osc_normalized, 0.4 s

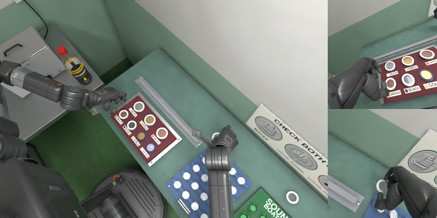R 591 -114 51, -1 24 -97, 100 8 1, 24, tips 17 20 106, 16 74 108, 6 43 68, -10 41 60, -21 41 55. L 371 253 82, 4 -24 -97, -99 -17 0, 14, tips 17 -26 106, 17 -68 108, 6 -44 74, -10 -40 66, -22 -39 60. Base. Camera 337 -203 911, 19 35 -92, 76 -64 -9

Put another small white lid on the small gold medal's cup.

[-0.411, 0.412, 0.047, 0.005, 0.002, 0.229, 0.57, 0.000, 0.000, 0.000, 0.000, 0.000, 0.000, 0.000, 0.000, 0.000, 0.000, 0.000, 0.000, 0.000, 0.000, 0.000, -0.002, 0.002, 0.000, 0.000, 0.000, 0.000, 0.69, 0.000, 0.000, 0.000, 0.000, 0.000, 0.000, 0.000, 0.000, 0.000, 0.000, 0.000, 0.000, 0.000, 0.000, 0.000, 0.000, 0.000, 0.000]
